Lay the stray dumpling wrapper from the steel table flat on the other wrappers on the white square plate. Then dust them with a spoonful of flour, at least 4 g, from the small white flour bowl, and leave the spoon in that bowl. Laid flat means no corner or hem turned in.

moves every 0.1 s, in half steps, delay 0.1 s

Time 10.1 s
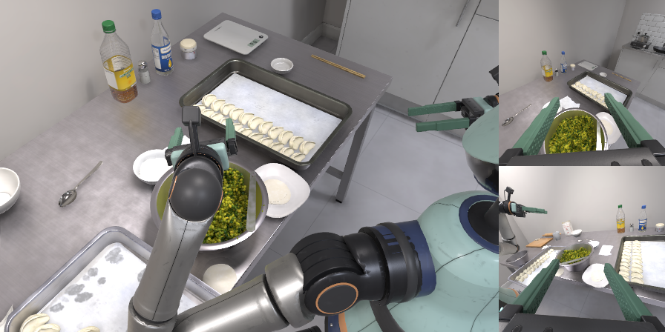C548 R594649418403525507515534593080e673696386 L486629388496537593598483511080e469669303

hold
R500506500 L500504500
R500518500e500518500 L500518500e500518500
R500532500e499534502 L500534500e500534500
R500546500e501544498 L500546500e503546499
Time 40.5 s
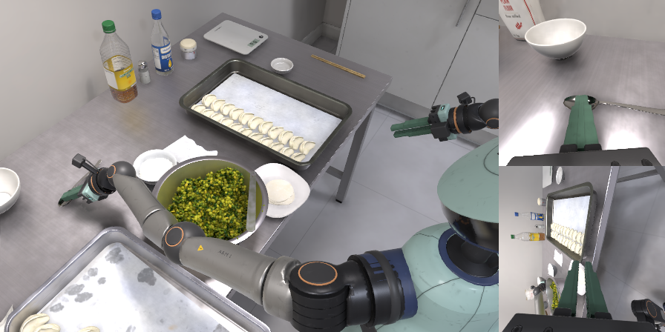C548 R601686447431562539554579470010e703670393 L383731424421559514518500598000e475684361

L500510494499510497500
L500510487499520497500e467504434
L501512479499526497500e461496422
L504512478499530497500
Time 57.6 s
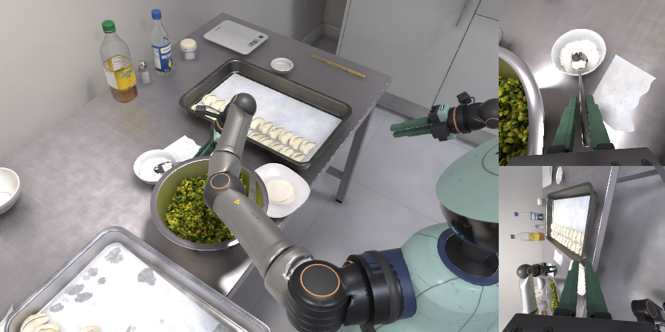C548 R601686448432562539554579470010e703670393 L469723449444582490494508599016e494672384

hold
hold
hold
hold
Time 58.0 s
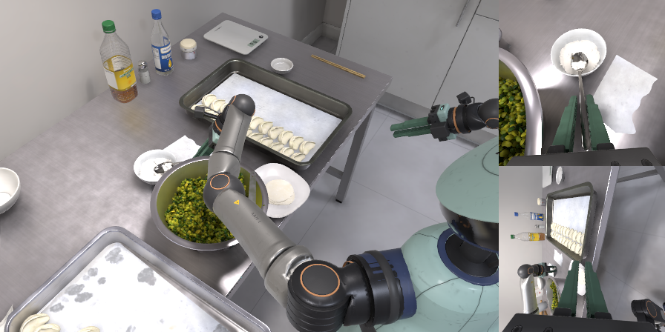C548 R601686448432562539554579470010e703670393 L469723449444582490494508599016e494672384

hold
hold
hold
hold
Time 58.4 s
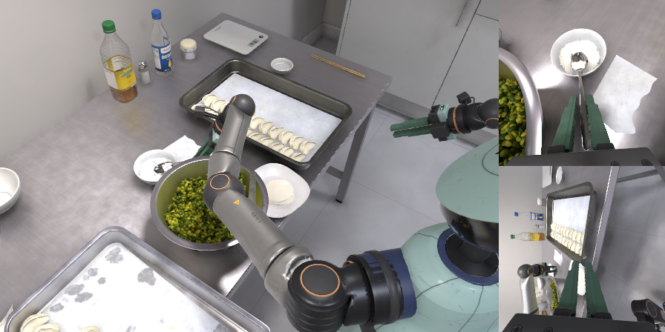C548 R601686448432562539554579470010e703670393 L469723449444582490494508600016e494672384

hold
hold
hold
hold
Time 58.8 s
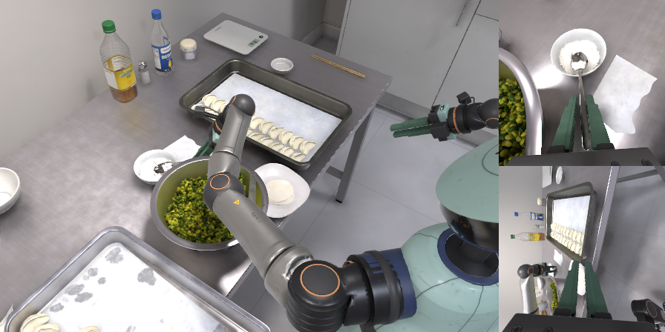C548 R601686448432562539554579470010e703670393 L469723449444582490494508600016e494672384

hold
hold
hold
hold
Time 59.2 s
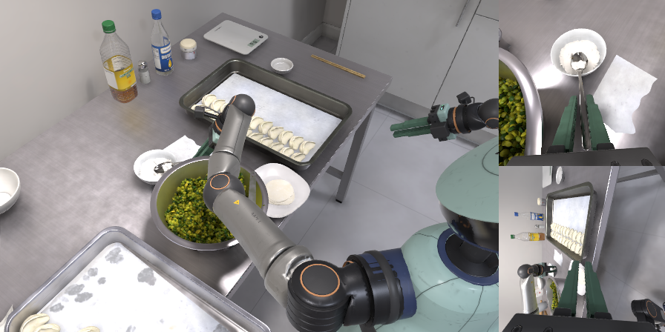C548 R601686448432562539554579470010e703670393 L469723449444582490494508599016e494672384

hold
hold
hold
hold
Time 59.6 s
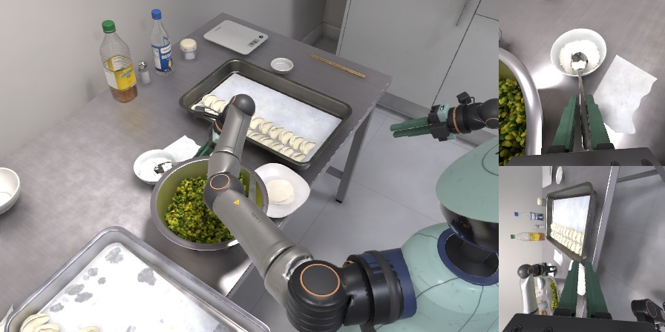C548 R601686448432562539554579470010e703670393 L469723449444582490494508599016e494672384

hold
hold
hold
hold
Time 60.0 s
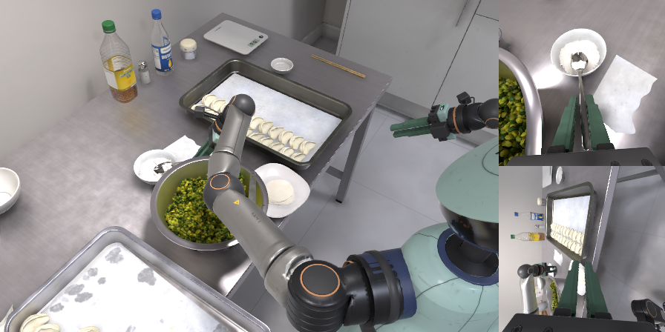C548 R601686448432562539554579470010e703670393 L469723449444582490494508599016e494672384

hold
hold
hold
hold
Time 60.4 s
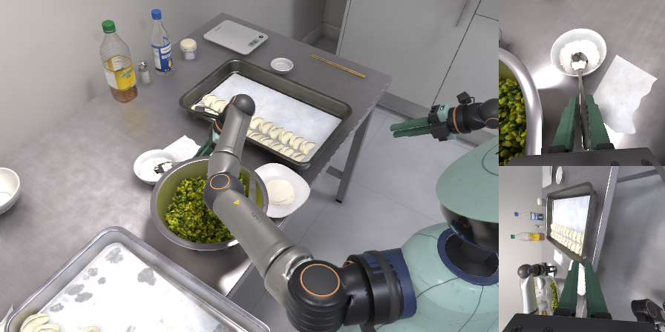C548 R601686448432562539554579470010e703670393 L469723449444582490494508599016e494672384

hold
hold
hold
hold
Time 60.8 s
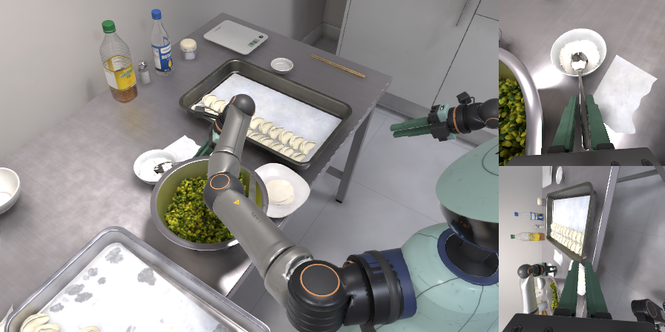C548 R601686448432562539554579470010e703670393 L469723449444582490494508599016e494672384

hold
hold
hold
hold
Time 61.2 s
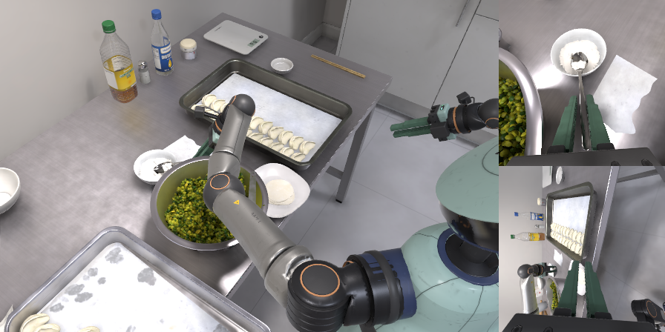C548 R601686448432562539554579470010e703670393 L469723449444582490494508599016e494672384

hold
hold
hold
hold
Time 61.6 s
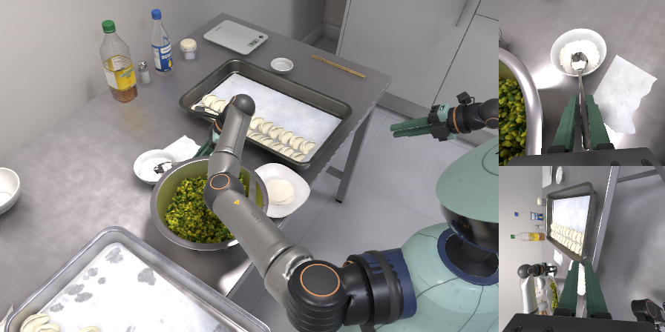C548 R601686448432562539554579470010e703670393 L469723449444582490494508599016e494672384

hold
hold
hold
hold
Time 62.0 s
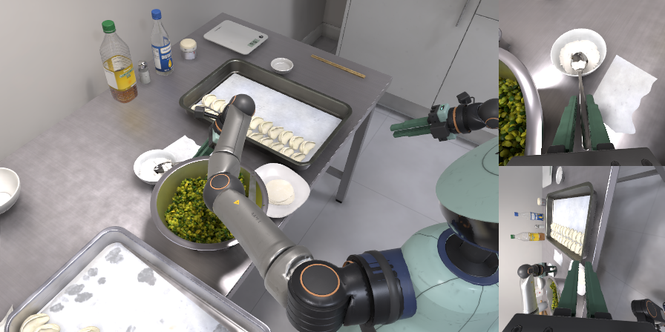C548 R601686448432562539554579470010e703670393 L469723449444582490494508599016e494672384

hold
hold
hold
hold
